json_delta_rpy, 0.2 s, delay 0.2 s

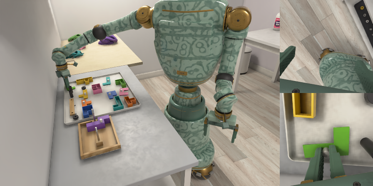R 365 -709 787, 0 0 -100, 44 90 0, 12. L 401 254 710, 0 0 -100, 0 -100 0, 110. Base. Camera 1163 279 1373, -75 -42 -51, -45 89 -7

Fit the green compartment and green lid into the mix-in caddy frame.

{"right": {"position": {"x": 0.4, "y": 0.3, "z": 7.4}, "grip": 0.00}}
